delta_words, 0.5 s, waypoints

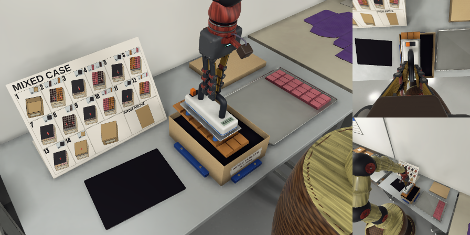R 94 521 657, -3 100 5, 80 -1 60, 17. Base. Camera 778, -1 69 72, 100 1 0

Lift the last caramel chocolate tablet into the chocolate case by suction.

R left 4 down 3 near 5 tipleft 1 close 8 B500500500
